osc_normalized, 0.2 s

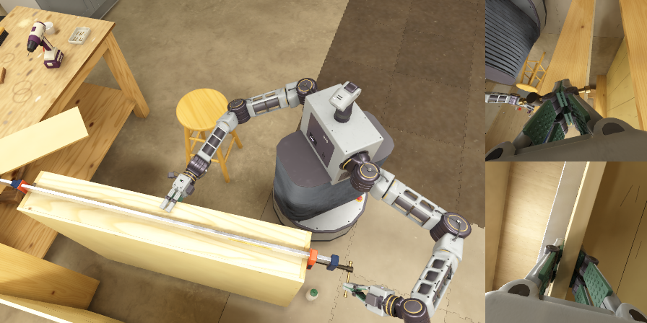R 852 57 905, 78 63 2, 1 1 -100, 19. L 325 608 883, 38 -64 -66, 55 74 -40, 0. Camera 688 647 2119, -14 -48 -87, -92 38 -5

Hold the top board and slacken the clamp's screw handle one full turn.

[0.001, -0.003, 0.001, 0.000, 0.000, 0.000, 1.00, -0.047, -0.050, -0.164, 0.000, 0.000, 0.000, 1.00]
